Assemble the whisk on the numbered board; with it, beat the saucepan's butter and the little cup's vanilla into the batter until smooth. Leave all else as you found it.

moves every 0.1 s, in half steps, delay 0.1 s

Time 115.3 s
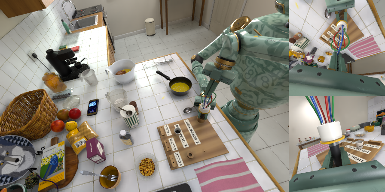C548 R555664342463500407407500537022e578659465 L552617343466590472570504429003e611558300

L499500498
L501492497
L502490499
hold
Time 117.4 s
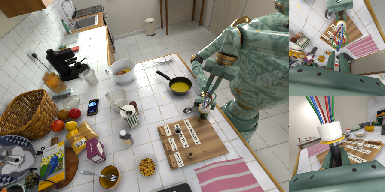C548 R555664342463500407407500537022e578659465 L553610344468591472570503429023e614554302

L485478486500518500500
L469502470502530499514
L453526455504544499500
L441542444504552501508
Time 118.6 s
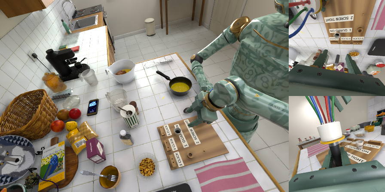C548 R555664342463501407407500537022e578659465 L529637324453587516479507402058e614599275

L486596503500554519500
L489590504502550518500
L491572503501540516500
L493550504499528511500
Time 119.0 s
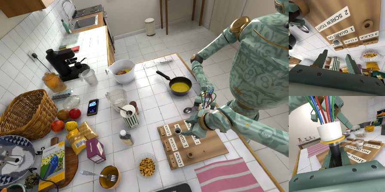C548 R555664342463501407407500537022e578659465 L526656324452581534445502417058e617614274

L497526503500516506500
hold
hold
L501498502500500500500
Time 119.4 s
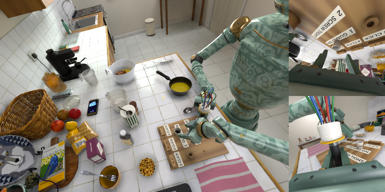C548 R555664342463501407407500537022e578659465 L525661325453579539436500423058e617616274

hold
hold
hold
L499504503
L496512508
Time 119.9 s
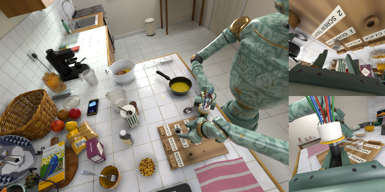C548 R555664342463501407407500537022e578659465 L525661325453579539436500423058e616616274

L490526514
L485534518
L482540521
L480540522
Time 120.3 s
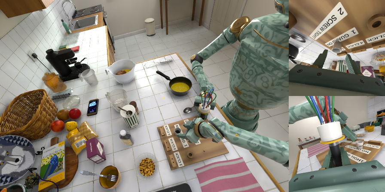C548 R555664342463500407407500537022e578659465 L522667328453579539436500423058e613620277

L480538522
L482532516
L487522511
L492514507
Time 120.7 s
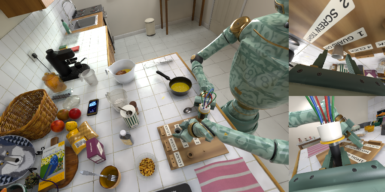C548 R555664342463500407407500537022e578659465 L518675332453579539436500423058e609624282

L497506503
hold
hold
L501498502500500500474
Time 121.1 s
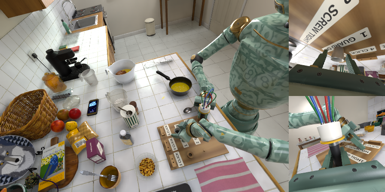C548 R555664342463500407407500537022e578659465 L517676332453579539436500423058e609624282

hold
hold
L502500499
hold
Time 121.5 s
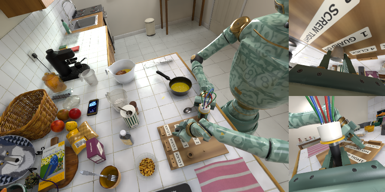C548 R555664342463500407407500537022e578659465 L517676333453579539436500423036e609624282

L502500499500500500495
hold
hold
R500492500 L502492499
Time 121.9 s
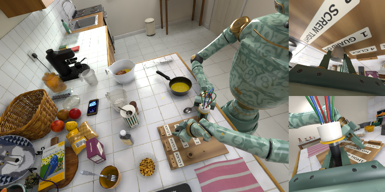C548 R555664342463500407407500537022e578659465 L517676332453579539436500423036e609624282

R500484500 L500482500
R502470499 L494464506500498500500e495474497
R503456501 L488452515500492500500
R497444505 L475446527497484499500
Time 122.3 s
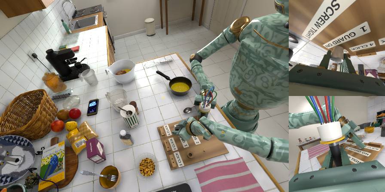C548 R555659342463501407407500537022e574655465 L516670334452579538438500421036e607620282

R490438514498502501500 L461442541497476499500
R475440534498508501500 L449440551497468499500
R457448554500514500500 L445440556499464498500
R441458575500520500500 L446436554499462498500
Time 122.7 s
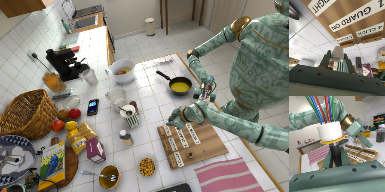C548 R550647349458500409409500542022e570648471 L506658343447580526456500410036e597612292

R431466589500524500500 L451428548498462501500
R426470594501526502500 L466420543499462503500
R426468594501526502500 L486416539499464503500
R424468595498526501500 L509418533501464504500
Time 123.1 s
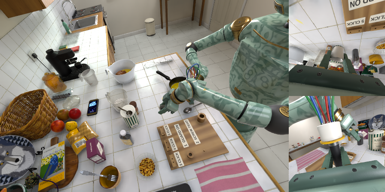C548 R535641368442501418418500558022e571642485 L499643353441580510482499402036e589601305

R427468596498524501500 L522424528501468504500
R427470596500524500500 L524444521501476504500e497450518
R427468596501526502500 L518462515501484502500
R425468597500526500500 L511482509500492500500
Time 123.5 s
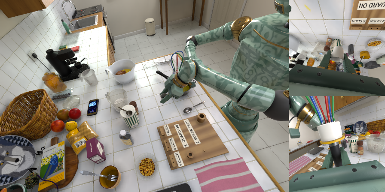C548 R519634388429500430430500571022e574635497 L503630357438579500500500400036e589591308

R427468596500526500500
R427468596500526500500
R429470596501526502500
R432470592501524502500
